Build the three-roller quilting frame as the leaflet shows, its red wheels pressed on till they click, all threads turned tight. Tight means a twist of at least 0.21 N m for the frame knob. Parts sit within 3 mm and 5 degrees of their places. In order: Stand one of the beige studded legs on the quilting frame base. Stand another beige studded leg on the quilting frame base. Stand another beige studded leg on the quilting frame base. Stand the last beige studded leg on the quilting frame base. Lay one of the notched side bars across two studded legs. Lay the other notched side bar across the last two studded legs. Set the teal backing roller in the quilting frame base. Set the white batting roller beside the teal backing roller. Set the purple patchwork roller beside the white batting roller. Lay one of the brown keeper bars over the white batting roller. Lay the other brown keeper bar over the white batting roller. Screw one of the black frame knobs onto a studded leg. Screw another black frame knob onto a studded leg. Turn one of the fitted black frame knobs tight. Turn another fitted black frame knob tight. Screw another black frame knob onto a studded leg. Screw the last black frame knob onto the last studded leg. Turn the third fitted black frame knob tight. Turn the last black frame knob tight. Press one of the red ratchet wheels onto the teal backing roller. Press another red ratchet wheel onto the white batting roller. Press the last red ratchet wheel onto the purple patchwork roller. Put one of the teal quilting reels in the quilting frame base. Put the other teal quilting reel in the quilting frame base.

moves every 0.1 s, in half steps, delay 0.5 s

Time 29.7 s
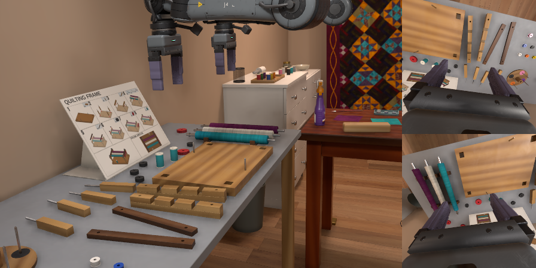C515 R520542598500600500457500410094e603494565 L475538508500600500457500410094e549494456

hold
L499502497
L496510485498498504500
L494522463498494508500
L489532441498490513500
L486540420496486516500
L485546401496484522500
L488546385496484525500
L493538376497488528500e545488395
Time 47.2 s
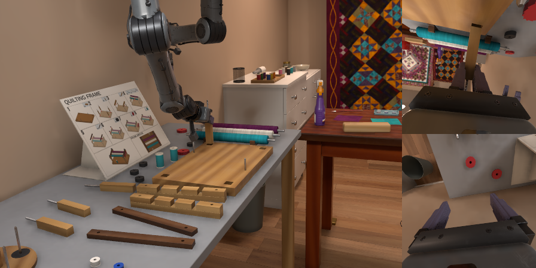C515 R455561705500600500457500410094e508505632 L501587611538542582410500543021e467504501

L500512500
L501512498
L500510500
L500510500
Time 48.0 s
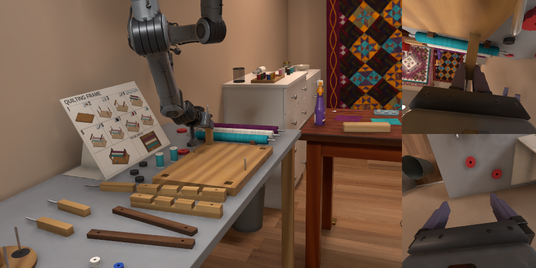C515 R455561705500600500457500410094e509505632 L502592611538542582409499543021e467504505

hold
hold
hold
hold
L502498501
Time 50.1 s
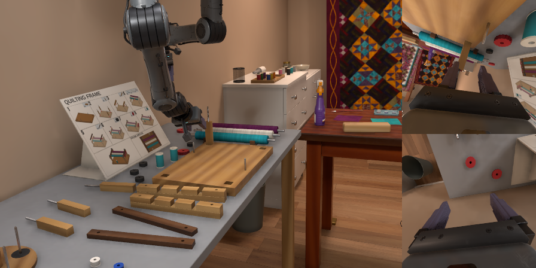C515 R455561705500600500457500410094e508505632 L490589596530556578405516525046e468500487

L446504451475478488500
L453506454475478488500
L459506457475478488500
L459508457475478488500
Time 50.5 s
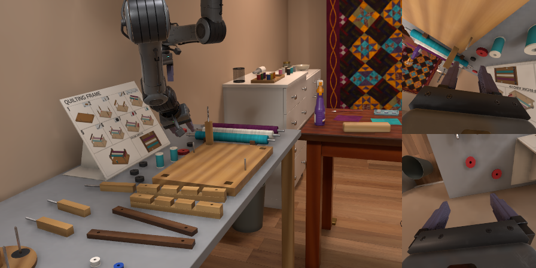C515 R455561705500600500457500410094e508505632 L478590586523568570404527505046e469496479

L458508459475478488500
L458510459475478488500
L459510457475480488500
L459510457475480488500
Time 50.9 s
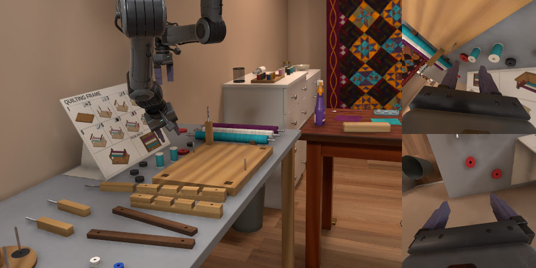C515 R455561705500600500457500410094e508505632 L466591575519579559408535482046e468493473

L457512456475478488500
L459514457475478488500
L459514457475478488500
L459516457473478487500
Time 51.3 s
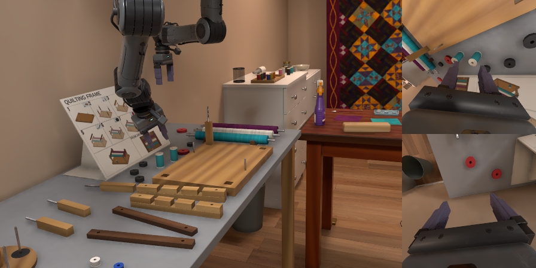C515 R455561705500600500457500410094e508505632 L457593565517587545417538460046e466492471

L461516456473480487500
L459516457475480488500
L460518455475478488500
L461518456475478488500
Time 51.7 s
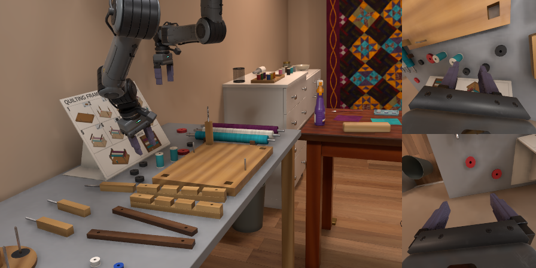C515 R455561705500600500457500410094e508505632 L447595556519593531429535439046e464493472

L461518458475480488500
L461518458473480487500
L461516458473478487500
L462516459475478488500
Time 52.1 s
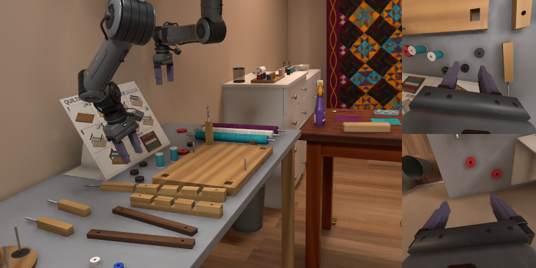C515 R455561705500600500457500410094e509505632 L438599546524596516443527422046e460496478

L464516460475480488500
L471514468480484490500
L481508479486490493500
L493504487492494498500
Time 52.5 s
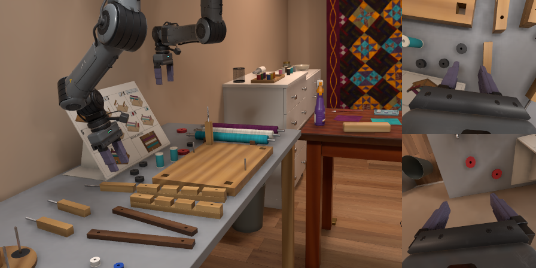C515 R455561705500600500457500410094e509505632 L429603537532595501459515410046e453499486

L497500496497498501500
hold
hold
L500522500
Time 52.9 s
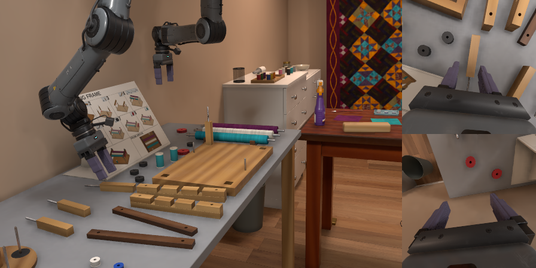C515 R455561705500600500457500410094e509505632 L422606529540591491473502404046e444501494

L499540497
L498540499
L497532501
L500518500
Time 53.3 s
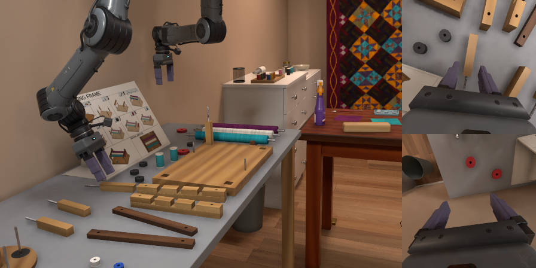C515 R455561705500600500457500410094e509505632 L421606528540591489475500403046e442501495

hold
hold
L500500500499500502460
L500500500500500500460
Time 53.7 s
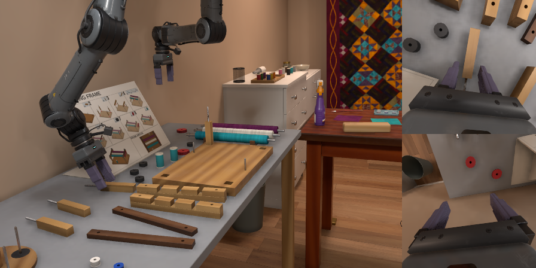C515 R455561705500600500457500410094e509505632 L421614528541591489475500403046e439501498

L500500500500500500460
hold
L502500501500500500461
hold
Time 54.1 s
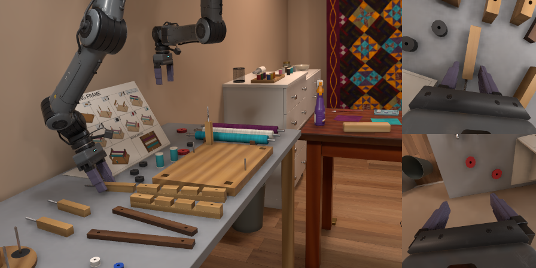C515 R455561705500600500457500410094e509505632 L421615528540591489475500403046e438501499

L500500500
hold
hold
hold
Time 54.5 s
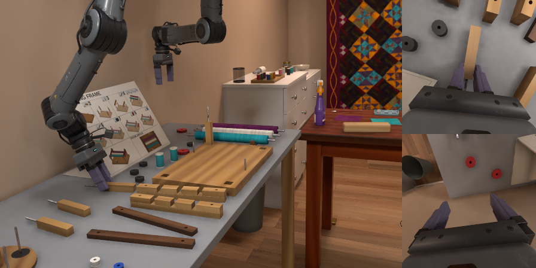C515 R455561705500600500457500410094e508505632 L421615528540591489475500403021e439501499

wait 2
L505480503
L514458507504504502500
L532450516513512506500
L548448524522518509500
L557450529526520511500
L561452530525522512500
L562452533527522513500
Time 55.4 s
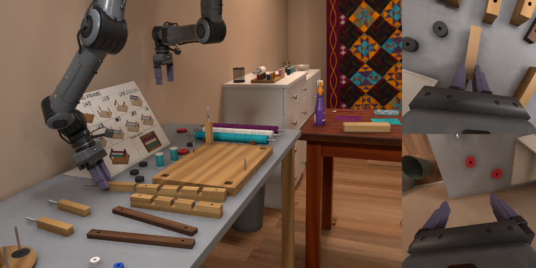C515 R455561705500600500457500410094e508505632 L421613529540591489475500403021e440501498

L562452533528522512500
L562456533526522511500
L563460536525522512500
L565462535527522513500
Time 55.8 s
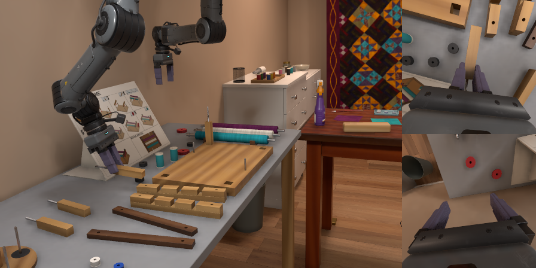C515 R455561705500600500457500410094e508505632 L430602533533594498463511408021e453499486

L565466535528522512500
L565472535528522512500
L567474536527522513500
L571478537525520512500
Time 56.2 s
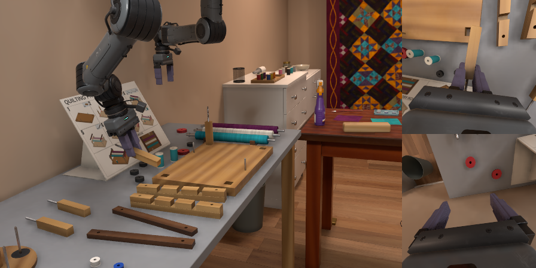C515 R455561705500600500457500410094e508505632 L444592540525596512446524419021e465493472

L571482537525520512500
L573486538527522513500
L573490537527522513500
L575494537525522512500
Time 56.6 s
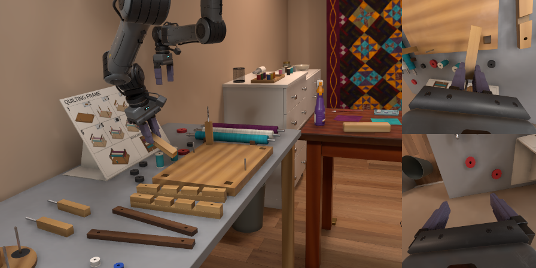C515 R455561705500600500457500410094e508505632 L459584548520594528431534436021e471485462

L577496538525522512500
L579498539525520512500
L577498538525522512500
L577498538525522512500
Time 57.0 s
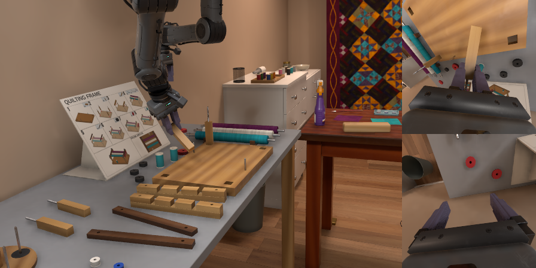C515 R455561705500600500457500410094e508505632 L475580556517588543419538456021e477481458

L575498537525522512500
L578498537525522512500
L578500537526522511500
L578500537526522511500
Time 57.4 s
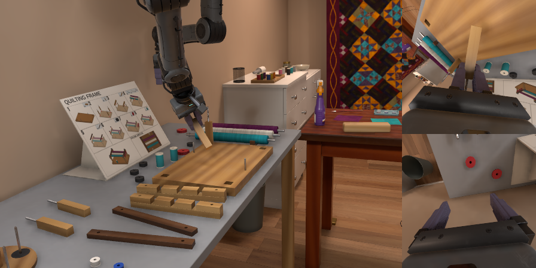C515 R455561705500600500457500410094e509505632 L492579564518580557409536478021e482480460

L578502537525522512500
L579502535525522512500
L579502535525522512500
L579502535525522512500
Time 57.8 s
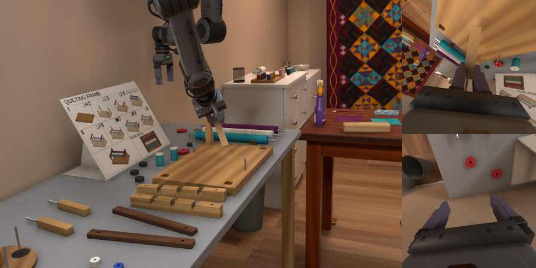C515 R455561705500600500457500410094e509505632 L512579573522568570404528503021e487484467

L576504536525522512500
L567514531521520511500
L555522525518516509500
L533526514511510505500
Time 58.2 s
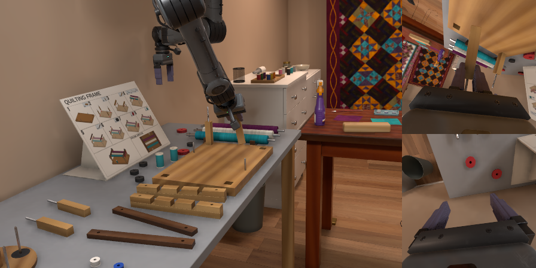C515 R455561705500600500457500410094e509505632 L528579580528557578404518522021e488488474

L513524504
L503516499
L500508500
L500504500
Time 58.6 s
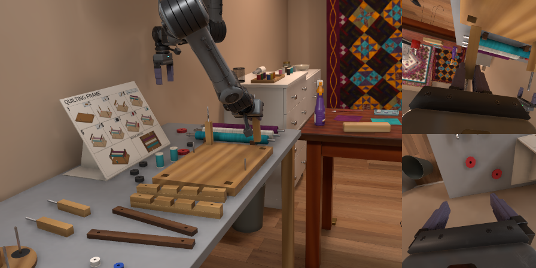C515 R455561705500600500457500410094e509505632 L545581587536544582408504539021e490494486

hold
hold
hold
L498502499
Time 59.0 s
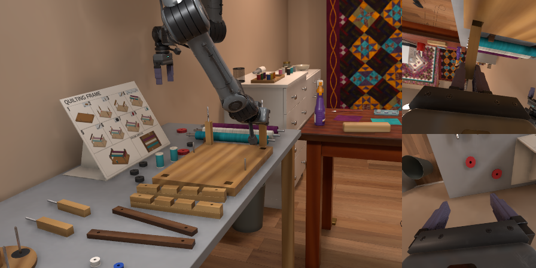C515 R455561705500600500457500410094e509505632 L549586589539541582410500543021e490497495

L497504501
L496506503
L499508502
L500510500
L500510500
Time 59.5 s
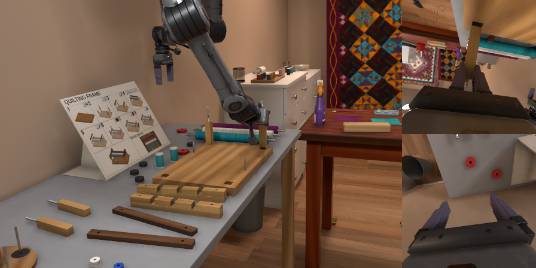C515 R455561705500600500457500410094e508505632 L549586589539541582410500543021e490497495

L500510500
L500512500
L500512500
L500512500
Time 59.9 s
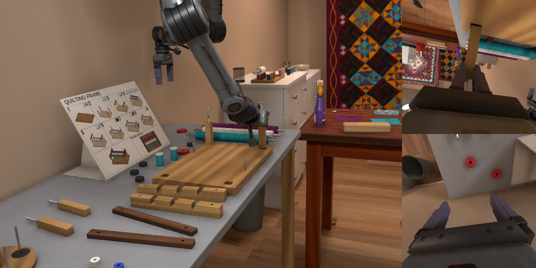C515 R455561705500600500457500410094e508505632 L549588589539541582410500543021e490497497

L500512500
L500510500
L500510500
hold
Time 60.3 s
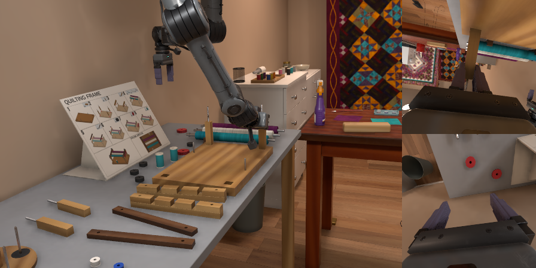C515 R455561705500600500457500410094e509505632 L549590589539541582410500543021e490498500

hold
hold
L500500500
hold
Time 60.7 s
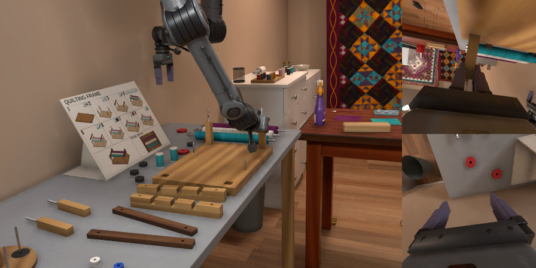C515 R455561705500600500457500410094e509505632 L549593589539541582410500543021e490498503

hold
hold
L500500500500500500525
hold
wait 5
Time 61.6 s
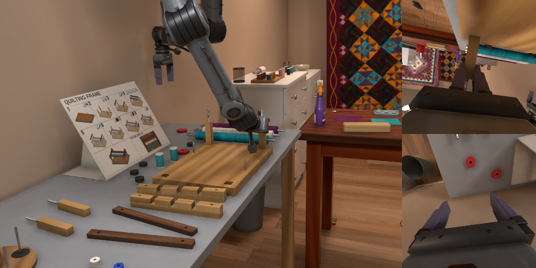C515 R455561705500600500457500410094e508505632 L549593589539541582410500543021e490498503

hold
L492492480
L478484458498500499500
L459484439493496496500
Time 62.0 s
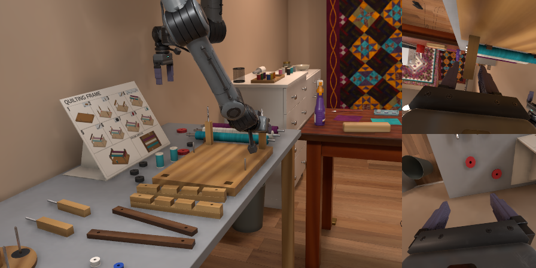C515 R455561705500600500457500410094e508505632 L549593589539541582410500543046e490498504

L441486439487490496500
L426498443480486495500
L414510448475482492500
L409514450473480491500
L409514450473480491500
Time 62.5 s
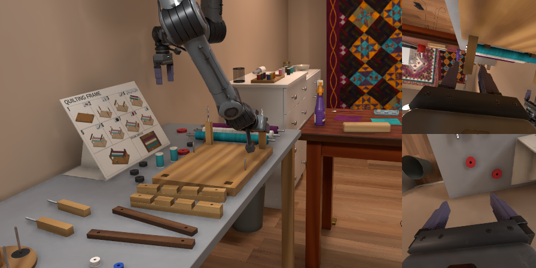C515 R455561705500600500457500410094e508505632 L545591583539542582410501543046e489498496

L410514448470480492500
L409514450470480492500
L410514448471480490500
L410514448471480490500
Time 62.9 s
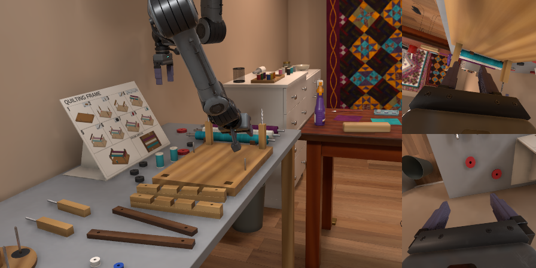C515 R455561705500600500457500410094e508505632 L527591571532554578406512531046e484492478

L410514448472480493500
L410514448472480493500
L412512447471480490500
L410512448470480492500
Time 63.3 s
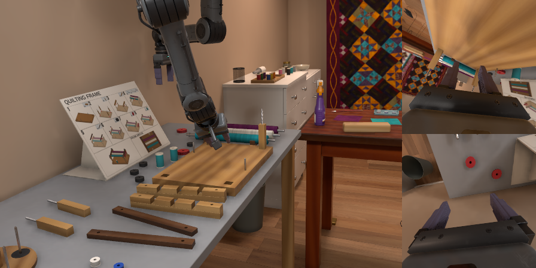C515 R455561705500600500457500410094e508505632 L507594560525569568403523512046e480487467

L410514447470480492500
L412512447471480490500
L410512447471482490500
L412512447470482492500
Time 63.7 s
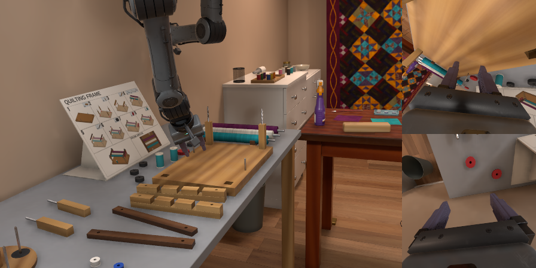C515 R455561705500600500457500410094e508505632 L486597549520581555405529491046e474483461

L410512447470480492500
L413510446471480490500
L413510446471482490500
L415510446471482490500
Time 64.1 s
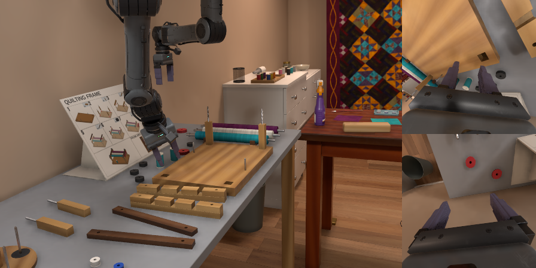C515 R455561705500600500457500410094e508505632 L466600537518591538410531470046e467482458

L414510448470480492500
L412508447470480492500
L413508446471480490500
L413508446471480490500
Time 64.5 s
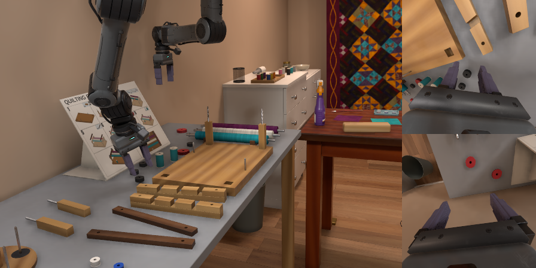C515 R455561705500600500457500410094e509505632 L446602525519596520418527450046e459484459

L415508446471482490500
L416508449470482492500
L427506455475484492500
L440504463479488494500
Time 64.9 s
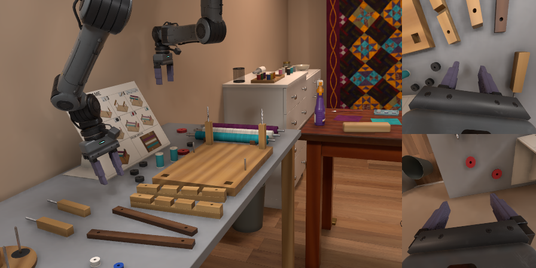C515 R455561705500600500457500410094e509505632 L426604514524597501428518433046e449488466

L458504472484492496500
L476504486490494497500
L488502492
hold
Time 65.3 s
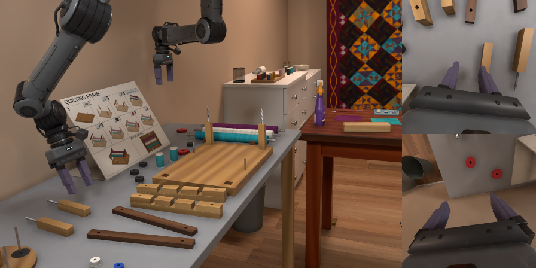C515 R455561705500600500457500410094e509505632 L407606503531594485440507420046e435492478

hold
hold
L500520500
L500540500
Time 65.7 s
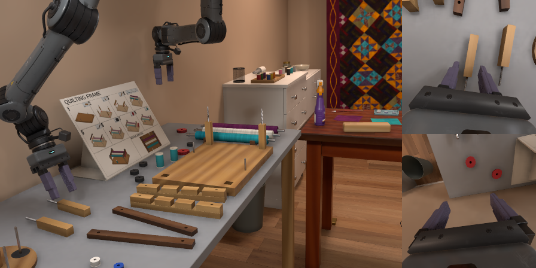C515 R455561705500600500457500410094e509505632 L399606498535591478445500416046e425492487

L502540501
L500532500
L499518497497500501500
hold
hold
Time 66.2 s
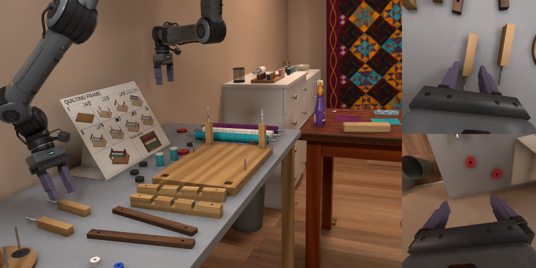C515 R455561705500600500457500410094e508505632 L399608497535591477445500416046e424492489

hold
hold
L500500500500500500460
L500500500500500500460
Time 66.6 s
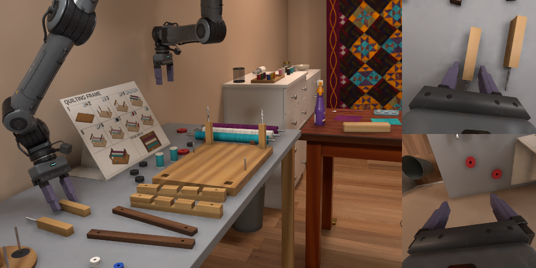C515 R455561705500600500457500410094e509505632 L399615498535591477445500416046e421493496

L500500500500500500460
hold
L500500500500500500470
hold
hold
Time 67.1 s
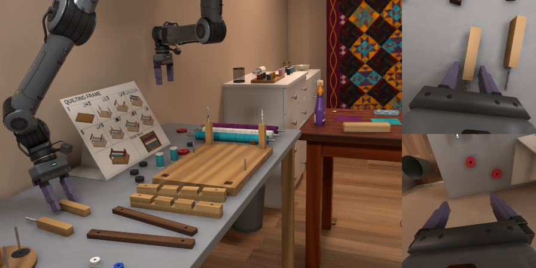C515 R455561705500600500457500410094e509505632 L399615498535591476445499416046e421493496

hold
hold
hold
hold
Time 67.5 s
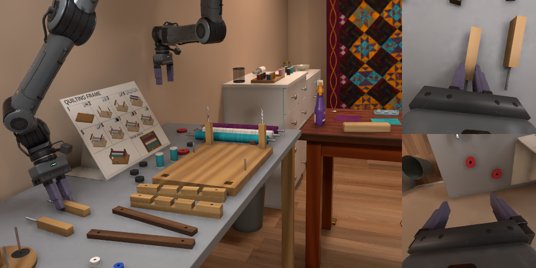C515 R455561705500600500457500410094e508505632 L399615498535591477445499416021e421493496

L504480504504500502500
L510458507508504502500
L519454507516510504500
L525458517526516506500
L533460523530520508500
L535462524531522509500
L539462526531522509500
L539460526531520509500
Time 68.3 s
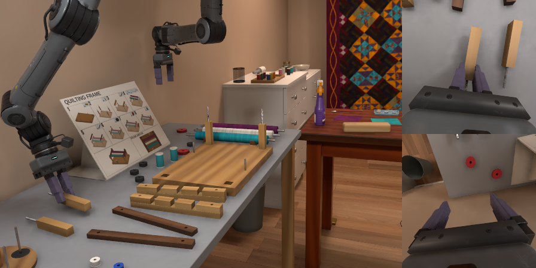C515 R455561705500600500457500410094e508505632 L400609499533592480443502418021e425493489

L542460528531520509500
L542460528531520509500
L543462526531520509500
L542464528531520509500
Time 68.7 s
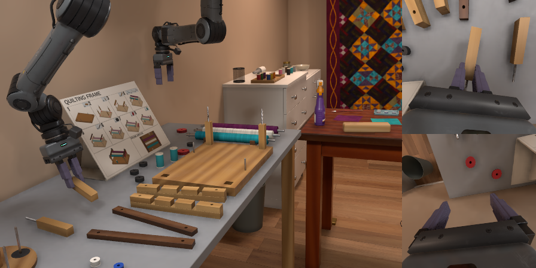C515 R455561705500600500457500410094e508505632 L408601503525597496431515430021e436489471

L542468528531522509500
L540470527531522509500
L541474525531520509500
L544476524531520509500
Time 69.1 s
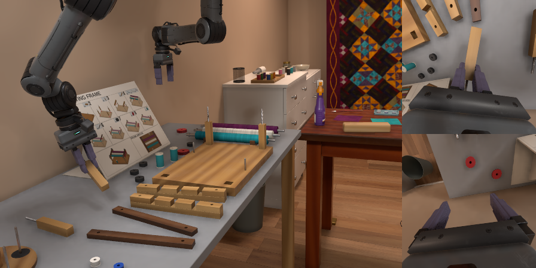C515 R455561705500600500457500410094e508505632 L417592509520597516419525446021e445480457

L543480526531520509500
L541482525530520508500
L541484525530520508500
L542488523530520511500
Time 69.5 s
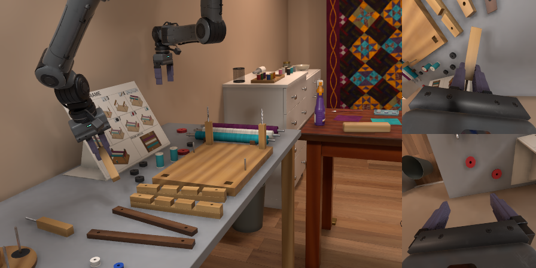C515 R455561705500600500457500410094e508505632 L426585515518592535410530467021e451472449

L546490525530520511500
L551492528530520508500
L556496530530520508500
L563498531531520509500
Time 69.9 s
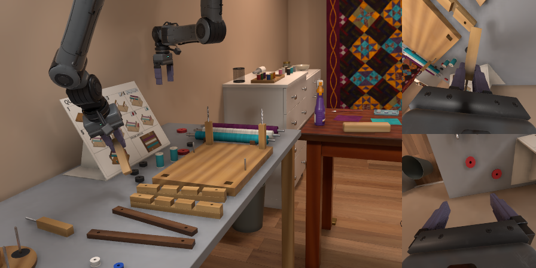C515 R455561705500600500457500410094e508505632 L436580520520582553405530489021e455468445

L561500530531520509500
L554502527530522508500
L543506521529522510500
L536510518529520510500
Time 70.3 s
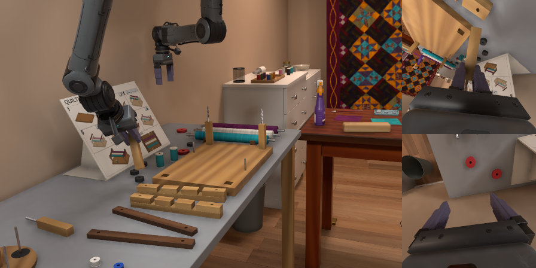C515 R455561705500600500457500410094e508505632 L447578526524569568403523511021e458467445

L527518513524516505500
L516526508518514504500
L507530504510508503500
L504526502
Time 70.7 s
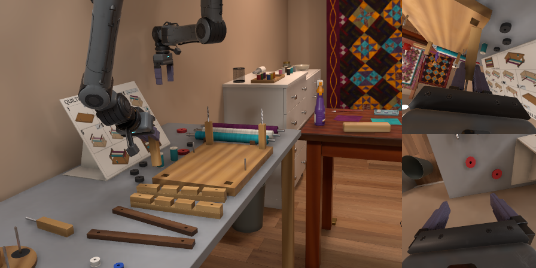C515 R455561705500600500457500410094e509505632 L460578532532554578405512531021e459472449

L503518499
L501510498
hold
L500502500
